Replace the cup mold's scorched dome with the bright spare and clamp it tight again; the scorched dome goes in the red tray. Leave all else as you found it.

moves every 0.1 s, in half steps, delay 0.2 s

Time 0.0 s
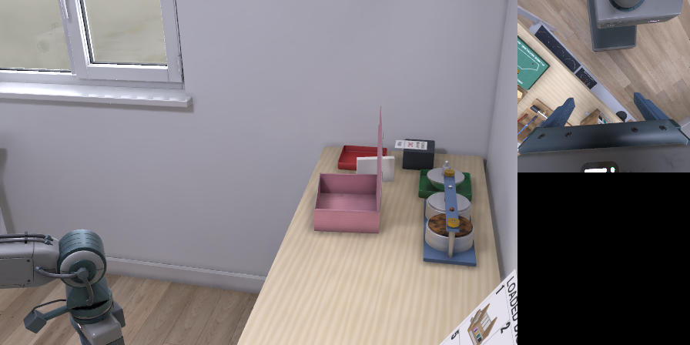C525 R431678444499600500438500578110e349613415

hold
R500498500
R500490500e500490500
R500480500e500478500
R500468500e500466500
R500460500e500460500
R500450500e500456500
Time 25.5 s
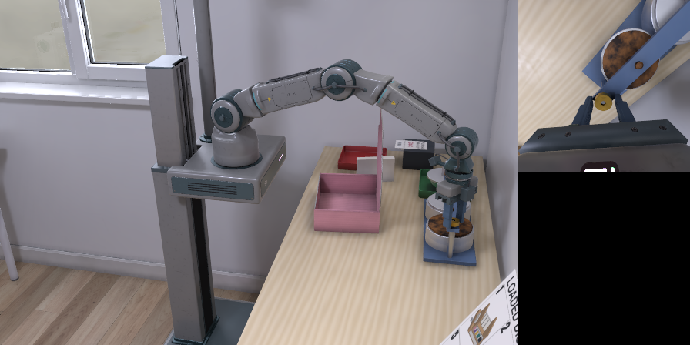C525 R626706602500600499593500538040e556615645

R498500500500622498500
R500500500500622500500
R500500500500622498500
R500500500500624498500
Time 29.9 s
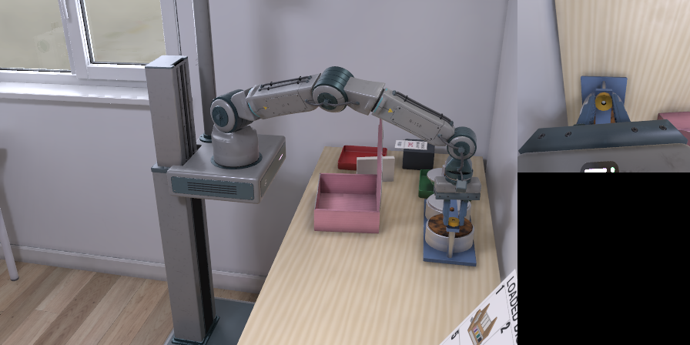C525 R626705602500600500400500491029e548618630

R498502500500378502500
R498502500498376502500e488514480
R498502500498402502500
R498502500500448500500
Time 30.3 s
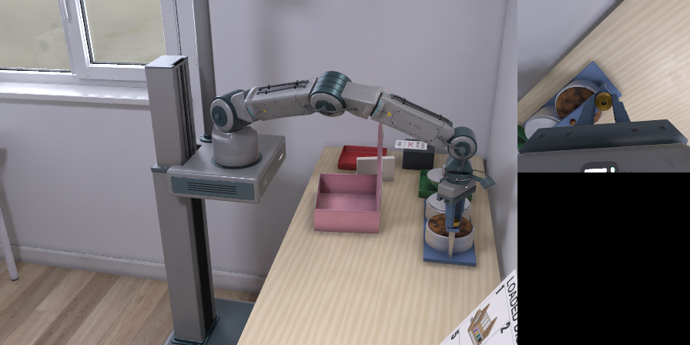C525 R626705602500600500441500419029e545620626

R498502500500484500500
hold
hold
R498502500498514502511
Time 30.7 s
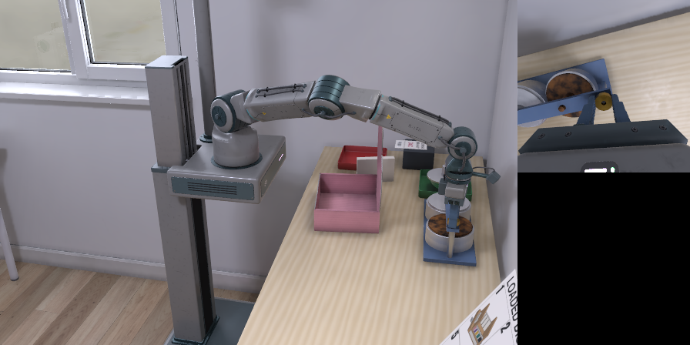C525 R626705602501600500462501408029e545621625

R498502500500534500500
R500502500500570500500
R500498498500602500500
R502498500500618500500
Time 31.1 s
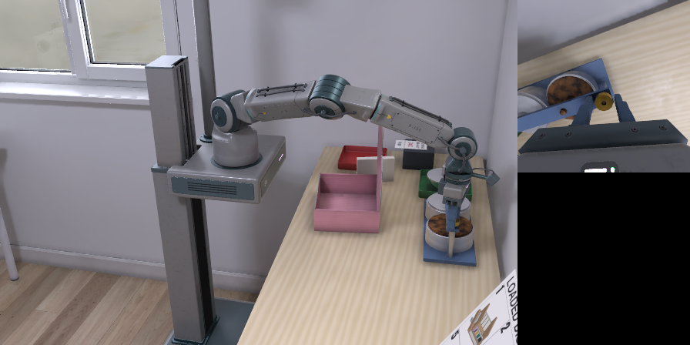C525 R626705602500600500442500419040e545620626

R502498502500622498500
R500500500500624498500
R500500500500624500500
R500500500500622500500
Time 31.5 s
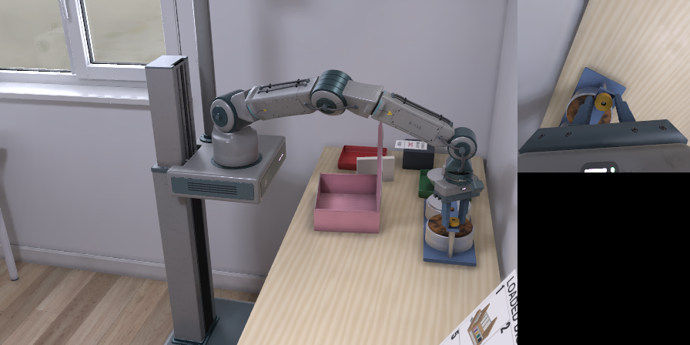C525 R626705602500600500401500489040e547618629

R500500502500622500500
R498498500500624500500
R500498500500624500500
R500498498500622498500
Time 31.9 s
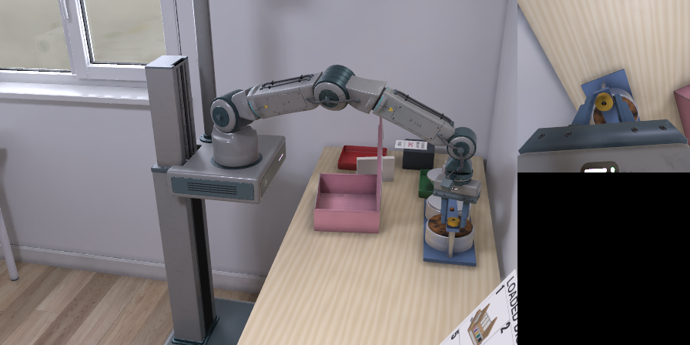C525 R626706602500600500419500559040e549616632

R500500500500622498500
R500500500500622500500
R500500502500624500500
R500500502500624500500
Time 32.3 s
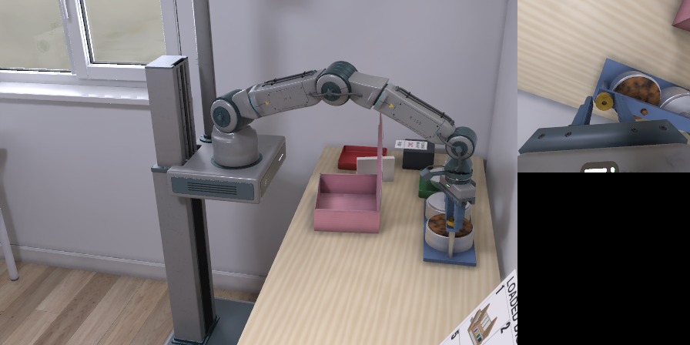C525 R626705602500600500501500600040e552615638

R498498500500622498500
R500500500500622498500
R500500500500622498500
R500500500500624500500
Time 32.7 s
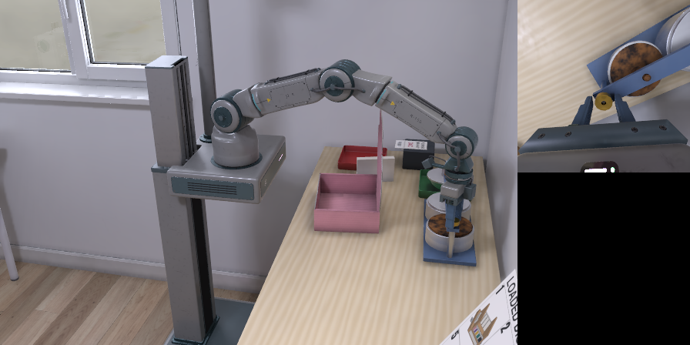C525 R626705602500600500576500565040e554614642

R500498500500624500500
R500500500500622498500
R500500500500622498500
R500500500500622498500
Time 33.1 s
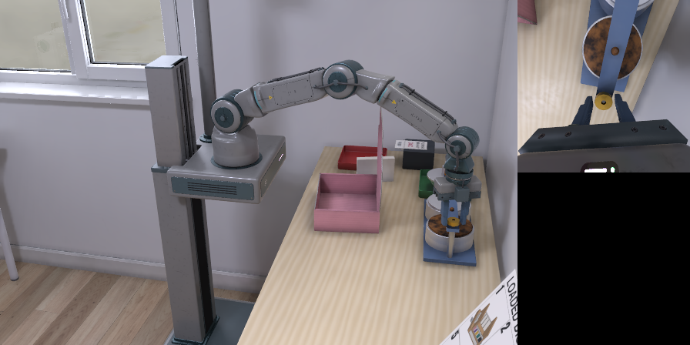C525 R626705602500600500599500485040e557615647

R500500500502624498500e509504513
R500500500500624498500
R498500498500624500500
R500500502500622500500
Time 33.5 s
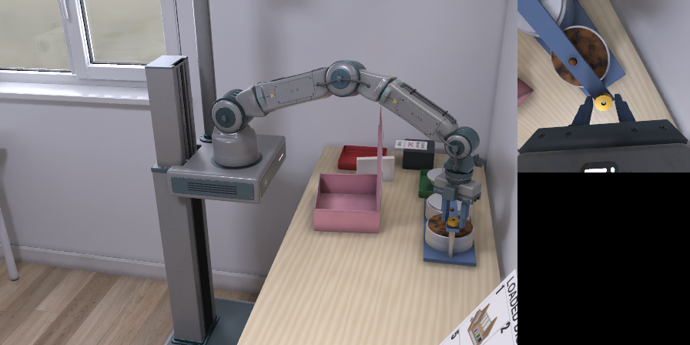C525 R626705602500600500554500416040e559616650

R502500502500622498500
R500498500500622498500
R498500500500614498500
R500500500500576500500
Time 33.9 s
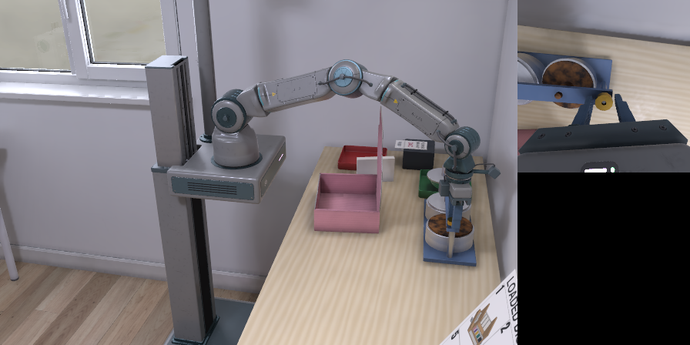C525 R626705602500600500473500404040e561618654

R500500500500532500500
hold
hold
hold
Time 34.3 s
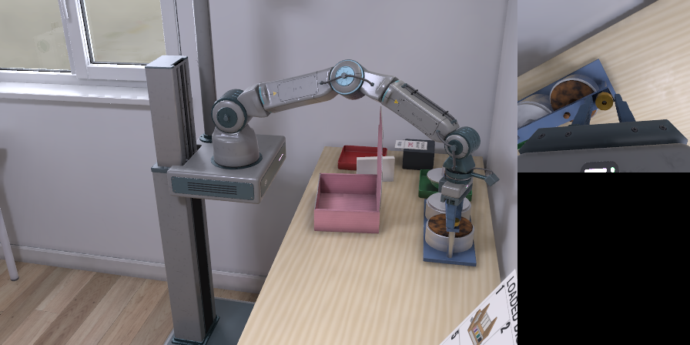C525 R626705602500600500442500418040e562618655

R500500500500486500478
R500500500500468500500
R500500500500432500500
R500500500500400500500
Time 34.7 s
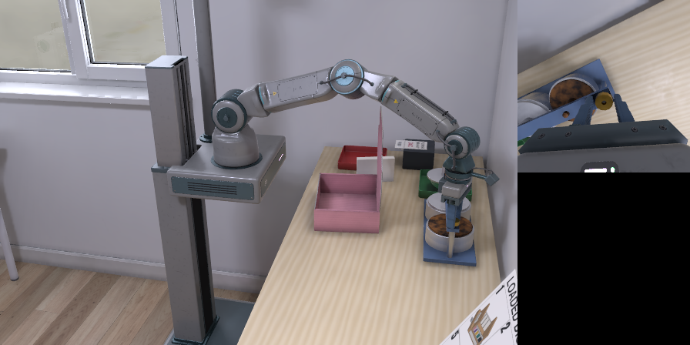C525 R626705602500600500450500413030e562618655

R500500500500382500500
R500500500500378502500
R500500500498376502500
R500500500498376502500
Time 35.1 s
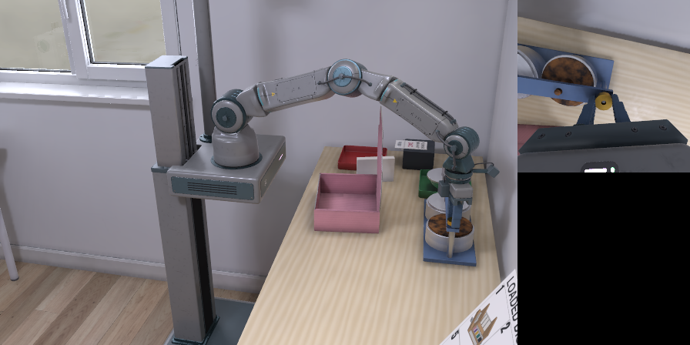C525 R626705602500600500523500403029e560616652

R500500500500376502500
R500500500500378502500
R500500500500378502500
R500500500500378502500
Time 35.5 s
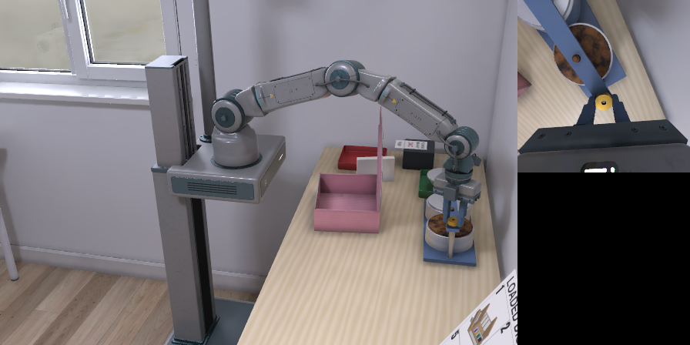C525 R626705602500600500588500453029e557615648

R500500500498376502500
R500500500498376502500
R500500500498376502500
R500500500498378502500
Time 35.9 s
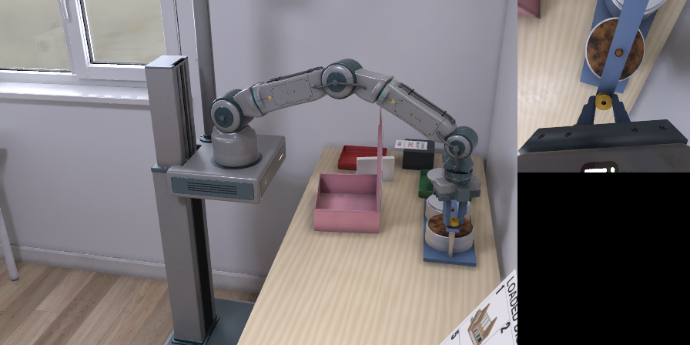C525 R626705602501600500594499535029e555614644

R500500500498378502500
R500500500498376502500
R500500500498376502500
R500502500498376502500
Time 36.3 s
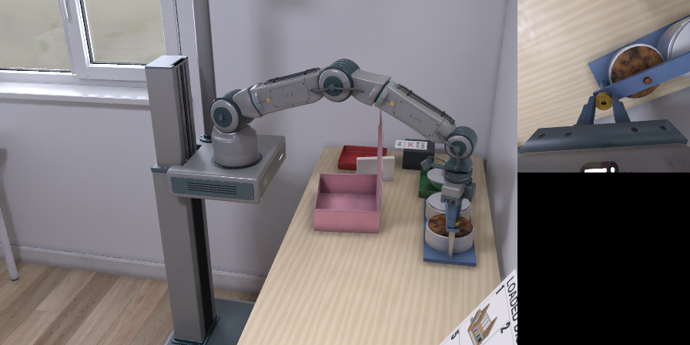C525 R626705602501600500535499594029e552614639

R500502500498378502500
R500502500498378502500
R500502500498378502500
R500502500498376500500
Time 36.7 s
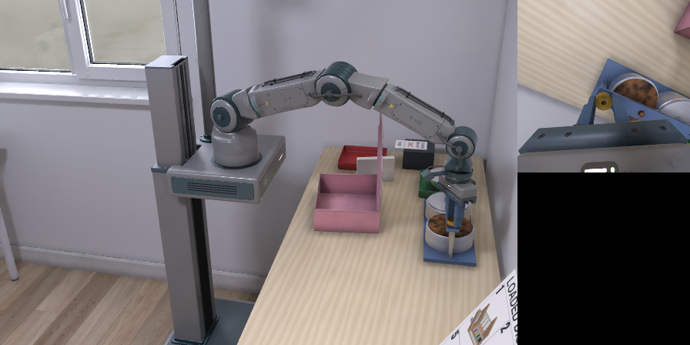C525 R626705602500600501453500588029e550615635

R500502500498376500500
R500502500498376502500
R500502500498378502500
R500502500500378500500e487512476
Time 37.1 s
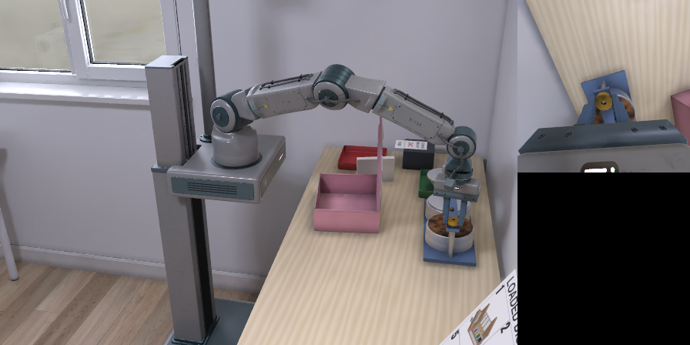C525 R626705602500600500403500523029e548617631

R500502500500376502500
R500502500500376502500
R500502500500376502500
R500502500498384502500
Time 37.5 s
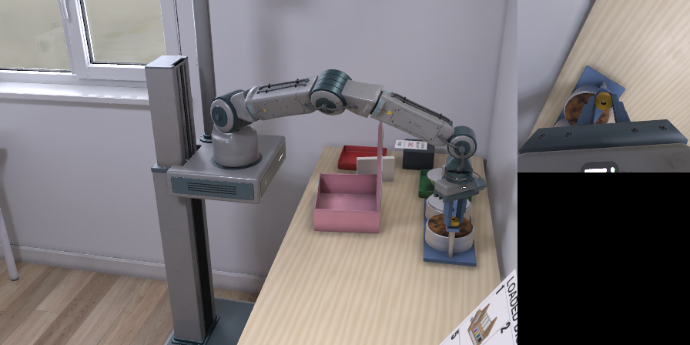C525 R626705602500600500419500442029e546619627

R500502500498424502500
hold
hold
R500502500498500500500
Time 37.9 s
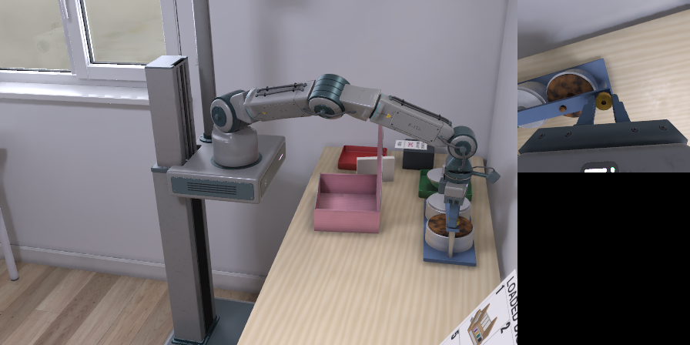C525 R626705602500600500461500408029e545620625

hold
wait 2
R500502500500514500511
R500502500500532500500
R500502500498568500500
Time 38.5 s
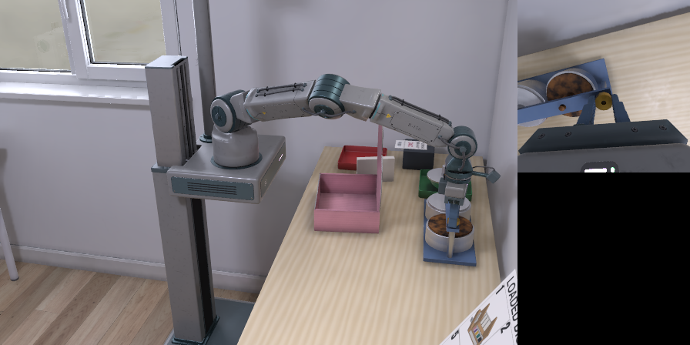C525 R626705602500600500459501409040e545620625

R500498500498600500500
R500498500500620500500
R500498498500624498500
R500500500500624498500
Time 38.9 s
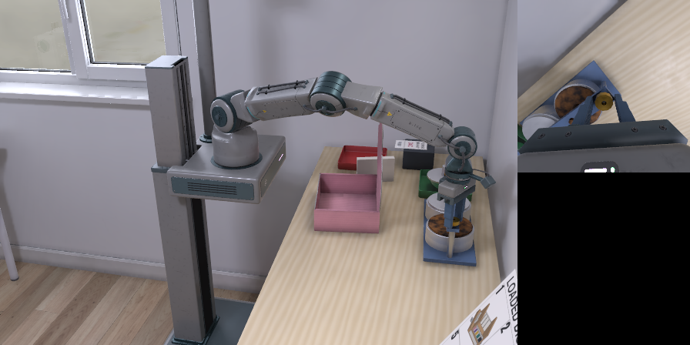C525 R626705602500600500414500448040e546619628

R500498502500622498500e507490513
R500500500500622500500
R500500498500622500500
R500500500500624500500
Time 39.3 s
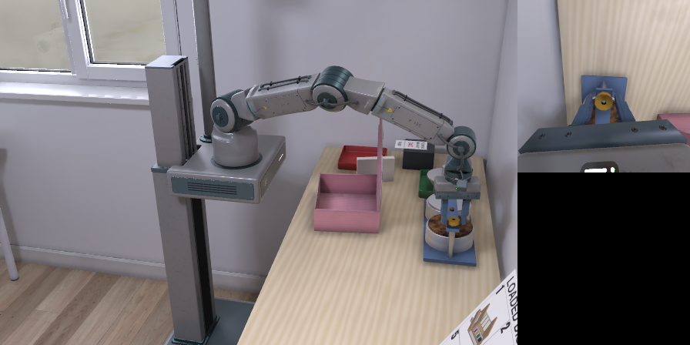C525 R626705602500600500405500530040e548617631

R500498502500624498500
R500498500500624498500
R500500500500622498500
R500500500502622500500
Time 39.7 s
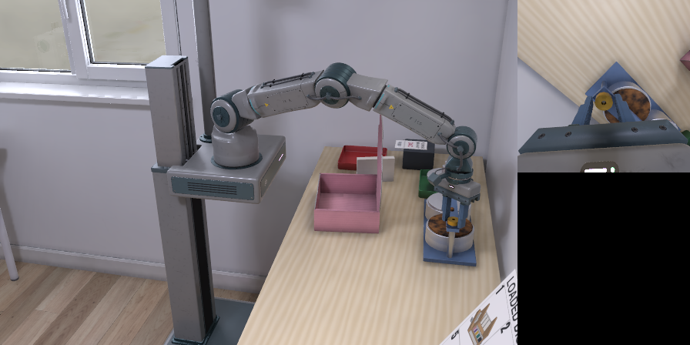C525 R626705602500600499460501592040e550615635

R500500500502622498500
R500500500500624498500
R500500500500624500500
R500498502500622500500
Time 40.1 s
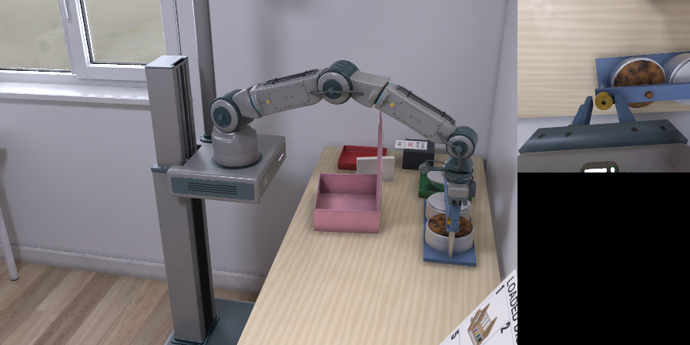C525 R626705602500600500543500590040e553614640

R500500500500622498500
R500498500500622498500
R500500500500624498500
R500500500502624498500
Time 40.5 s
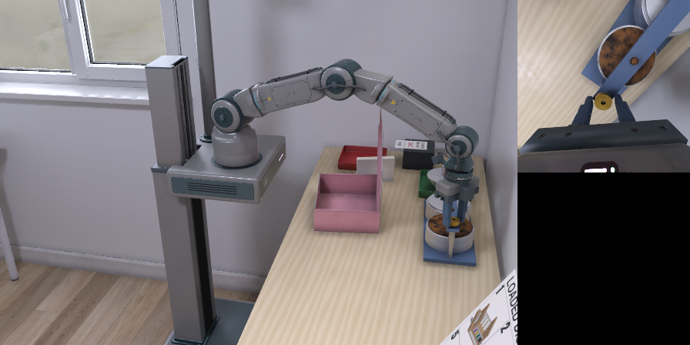C525 R626705602500600500596500528040e555614644

R498500500502622498500
R498500500500622500500
R500500500500622500500
R502500500500624498500
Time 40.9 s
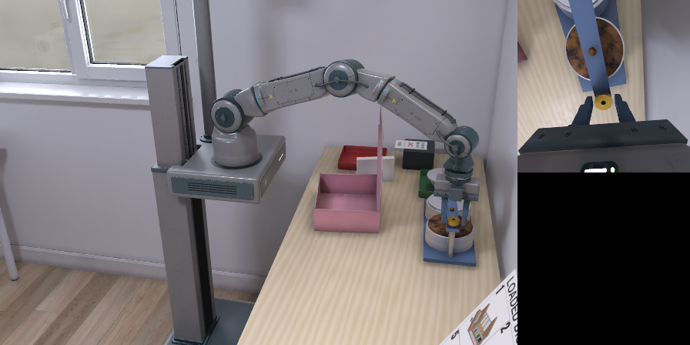C525 R626705602501600500589500455040e557615647

R500498500500624498500
R498500500500622498500
R500500500500622498500
R500500500500622498500
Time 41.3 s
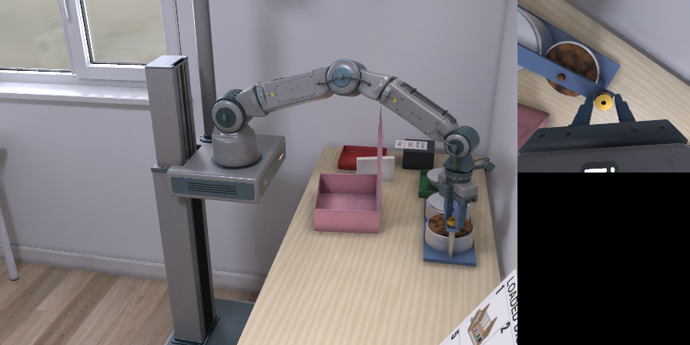C525 R626705602500600500515500401040e560616652

R500500500502616500500
R500500502502576500500
R500500500500532500500
hold
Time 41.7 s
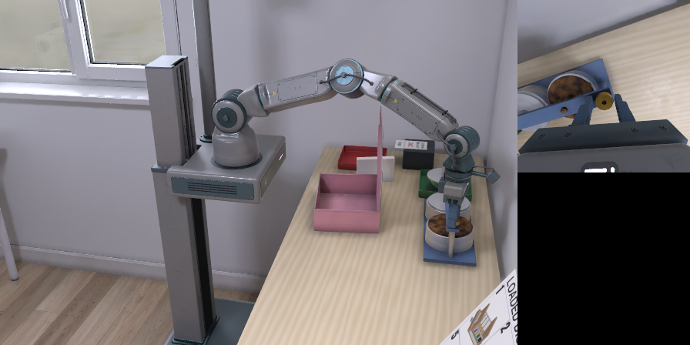C525 R626705602500600500444500417040e562618655

hold
hold
R500500500500486500478
R500500498500468500500
R502500500500432500500
